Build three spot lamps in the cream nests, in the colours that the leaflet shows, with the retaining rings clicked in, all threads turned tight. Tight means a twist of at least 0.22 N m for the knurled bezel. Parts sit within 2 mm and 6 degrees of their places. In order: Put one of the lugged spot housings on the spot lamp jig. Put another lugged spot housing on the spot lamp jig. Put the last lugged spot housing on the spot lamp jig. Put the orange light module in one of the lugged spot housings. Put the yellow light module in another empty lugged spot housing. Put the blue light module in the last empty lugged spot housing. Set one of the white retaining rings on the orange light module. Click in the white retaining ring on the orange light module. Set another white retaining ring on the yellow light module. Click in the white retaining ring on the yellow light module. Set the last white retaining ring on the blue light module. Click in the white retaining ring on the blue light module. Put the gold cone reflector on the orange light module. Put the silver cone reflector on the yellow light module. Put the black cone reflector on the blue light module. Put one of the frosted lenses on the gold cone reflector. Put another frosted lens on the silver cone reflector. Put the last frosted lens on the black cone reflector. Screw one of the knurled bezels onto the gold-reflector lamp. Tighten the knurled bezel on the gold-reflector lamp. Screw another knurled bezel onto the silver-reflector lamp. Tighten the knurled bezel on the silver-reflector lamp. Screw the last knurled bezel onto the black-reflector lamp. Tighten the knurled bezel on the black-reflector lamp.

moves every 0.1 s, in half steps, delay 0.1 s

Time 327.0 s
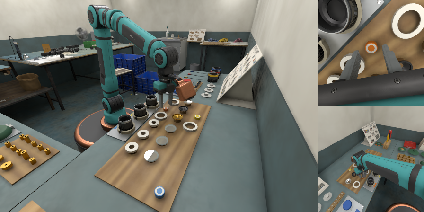C530 R509593416500600500584500554045

R498518502
R497524504
R500522502
R499514504
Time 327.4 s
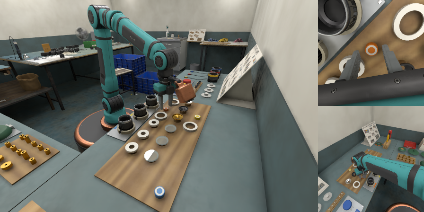C530 R509596416500600500584500554045

hold
R498502502
R498500502500500500474
hold
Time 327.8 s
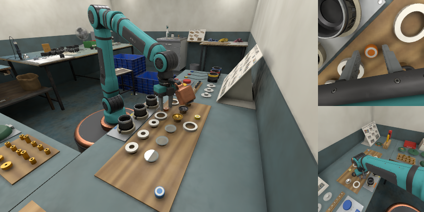C530 R509597417500600500584500554036

hold
hold
R500492502
R497470504
R493440507500500500490
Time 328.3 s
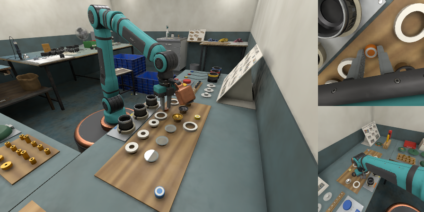C530 R509597417500600500584500554026

R473410518
R450394532
R421406552
R403434563
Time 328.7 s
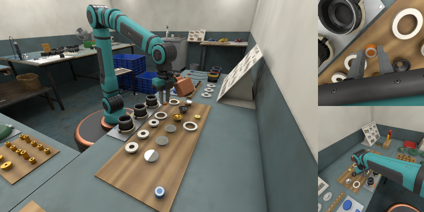C530 R505585419500600500584500554026

R409472560
R427502549
R457512530
hold
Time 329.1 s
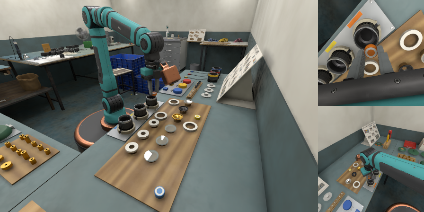C530 R492580427500600500584500554026

R491504507
hold
hold
hold
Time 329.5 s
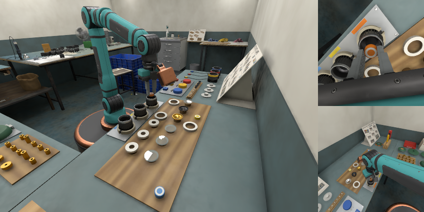C530 R491582429500600500584500554026

R498506502
R497514504
R497522504
R499522504
hold
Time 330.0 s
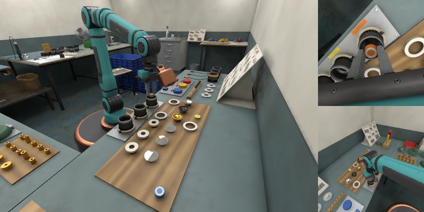C530 R491584429500600500584500554026

R498508502
hold
hold
hold
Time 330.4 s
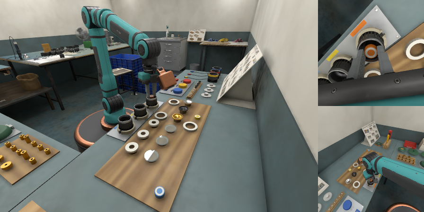C530 R491586429500600500584500554026

R500498502500500500510
R500496502500500500508
hold
hold
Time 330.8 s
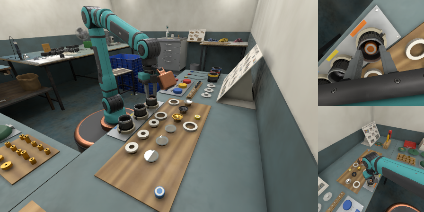C530 R491586429500600500584500554034

R500496500
R513484492500494500500
R533470481500488500500
R565466462500480500500
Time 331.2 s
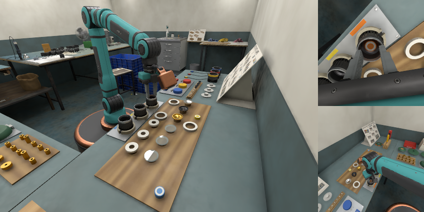C530 R492584428500600500583500556034

R594472444500472500511
R616484432500468500500
R626494425500464498500
R628504423500464498500
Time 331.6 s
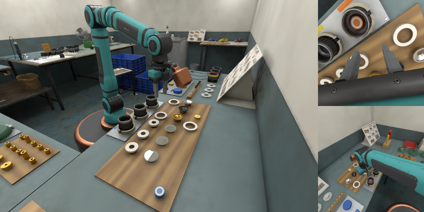C530 R508581419499600500573500568045

R628510423500464498500
R630516424500464498500
R627524425498464500500
R623534427498464500500
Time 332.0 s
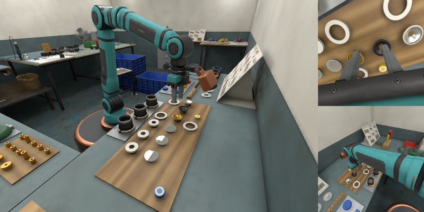C530 R528583407500600500559500581045

R614544433498466500500
R589550448500476498500
R560550465500486498500
R533536481
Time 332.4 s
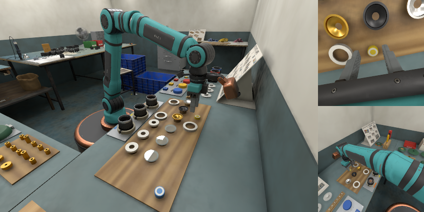C530 R543590398499600500546500589045

hold
hold
hold
hold
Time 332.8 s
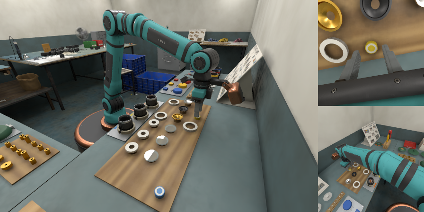C530 R545593397500600500546500589045

R498508502
R498518502
R497524504
R499522504
R499514504
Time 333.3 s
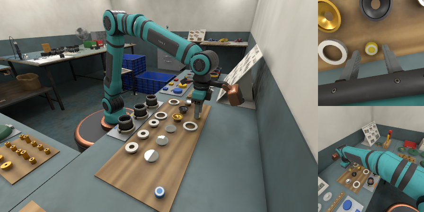C530 R545596397500600500546500589045

hold
hold
R498498502500500500474
hold
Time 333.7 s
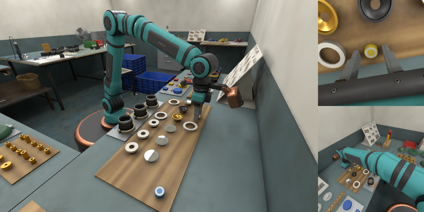C530 R545598397500600500546500589045

hold
hold
R498494502
R489478502
R475458504500500500490
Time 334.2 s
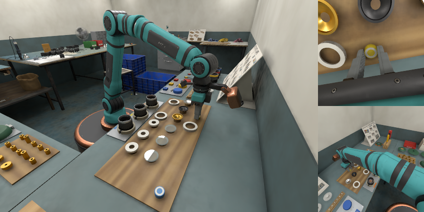C530 R545598397500600500546500589026

R442442507
R411434512
R384438514
R372444518
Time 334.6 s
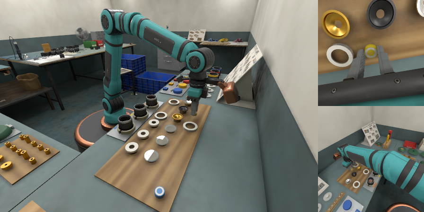C530 R537590397500600500546500589025

R366450517
R363454519
R359460518
R359464518
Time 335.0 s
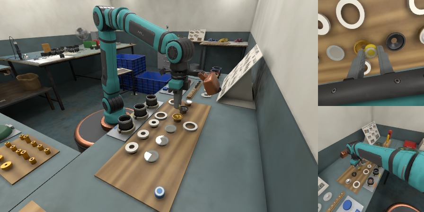C530 R517583400501600500546499589025

R357470518
R357476520
R359486520
R367498519
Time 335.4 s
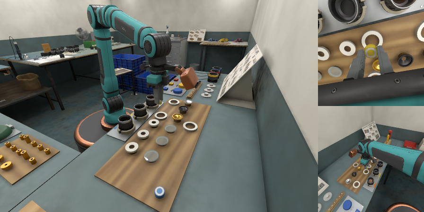C530 R495579402501600501546499589025

R394512515
R425522510
R459520505
hold
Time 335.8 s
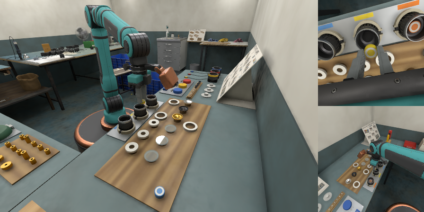C530 R480580404500600500546499589025

R491504503
hold
hold
hold
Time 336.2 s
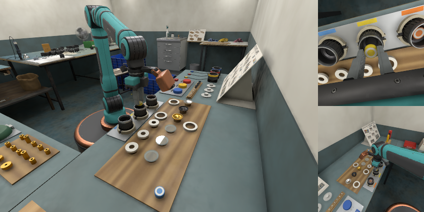C530 R478582404500600500546500589025

R498508502
R498516502
R498522502
R500520502
R500514502
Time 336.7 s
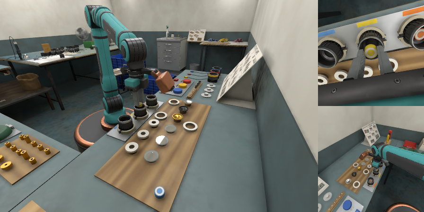C530 R478584404500600500546500589025

hold
hold
hold
hold
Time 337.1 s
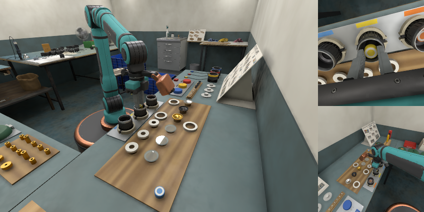C530 R478586404500600500546500589025

R498498502498500500510
R498498502498500500508
hold
hold
R501490492
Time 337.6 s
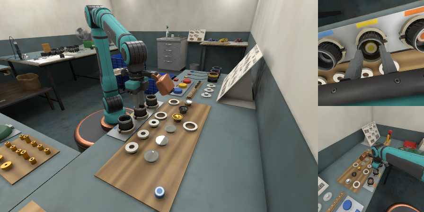C530 R478586404500600500546500589033

R506476477
R513468445
R521468410
R525476382500500500511
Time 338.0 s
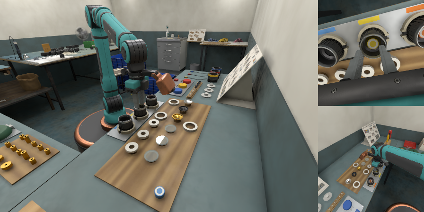C530 R479583400500600500546500589033

R530486365
R531492359
R531496357
R531498357
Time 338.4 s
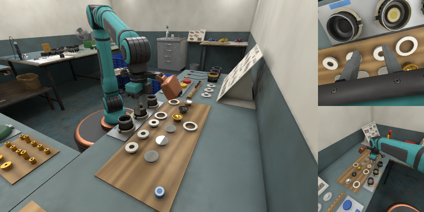C530 R484581380500600500546500589044

R531502357
R531504355
R533508357
R533510357
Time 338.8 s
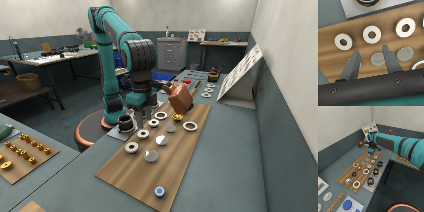C530 R489581358500600500546500589044

R533514357
R531516357
R531520357
R530526361
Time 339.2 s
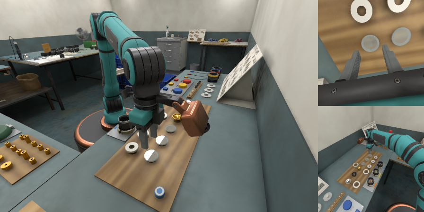C530 R494584336500600500546500589044

R530534365
R525540384
R518544412
R511536445
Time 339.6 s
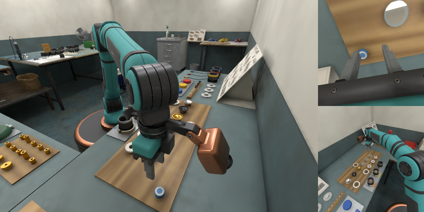C530 R499589316500600500546500589044

hold
R502508490
hold
hold
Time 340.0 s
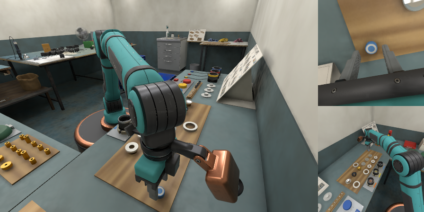C530 R500593311500600500546500589044

R500508502
R500518502
R500524502
R500522502
